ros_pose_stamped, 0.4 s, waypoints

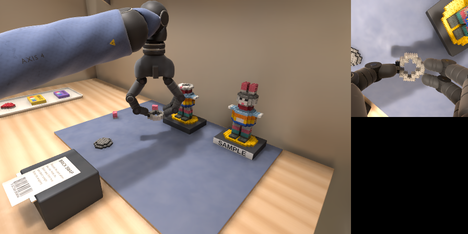R 795 -216 97, 0 0 -100, 78 -62 0, 43, tips 0 -33 159, 15 33 161, -15 33 161. Base. Camera 417 -638 356, 67 60 -43, 68 -74 2
pose: {position: {x: 0.7953, y: -0.2156, z: 0.0973}, orientation: {x: 0.901, y: 0.433, z: 0.001, w: 0.000}}
gripper: {position: 0.0433}
thumb: {thumb_x: 0.0000, thumb_y: -0.0329, thumb_z: 0.1595}
index: {index_x: 0.0152, index_y: 0.0329, index_z: 0.1605}
middle: {middle_x: -0.0152, middle_y: 0.0328, middle_z: 0.1608}
base: {forward: 0.0000, left: 0.0000, turn_left: 0.000}

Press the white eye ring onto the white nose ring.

pose: {position: {x: 0.8456, y: -0.2157, z: 0.1696}, orientation: {x: 0.818, y: 0.575, z: 0.002, w: 0.002}}
gripper: {position: 0.0285}
thumb: {thumb_x: 0.0000, thumb_y: -0.0242, thumb_z: 0.1562}
index: {index_x: 0.0152, index_y: 0.0273, index_z: 0.1585}
middle: {middle_x: -0.0152, middle_y: 0.0272, middle_z: 0.1586}
base: {forward: -0.0003, left: 0.0003, turn_left: 0.000}
